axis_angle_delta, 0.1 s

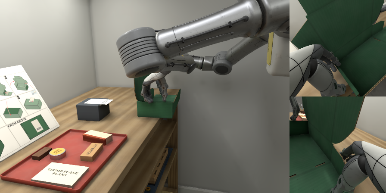R 695 -244 874, -26 35 -90, 63 77 11, 104, tips 9 -10 133, 25 111 135, 7 113 136, -11 113 131. L 544 37 945, -9 -22 -97, -100 0 10, 48, tips 14 -22 134, 25 -91 137, 6 -80 136, -11 -81 132. Base. Camera 125 950 1226, 45 -85 -26, -89 -46 -4

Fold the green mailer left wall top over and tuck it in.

right position: -0.3 0.3 -1.4; rotation: 0.92 -0.40 0.03 3.6; gripper: 9.1; thumb: 0.2 1.4 0.4; index: 0.0 0.3 -0.1; middle: 0.0 0.0 0.0; ring: 0.0 0.0 0.0
left position: 0.1 -0.1 -0.1; rotation: 0.24 0.87 -0.42 0.3; gripper: 4.4; thumb: 0.0 0.1 0.0; index: 0.0 0.9 -0.2; middle: 0.0 0.0 0.0; ring: 0.0 0.0 -0.1
base: 0.0 0.0 0.0
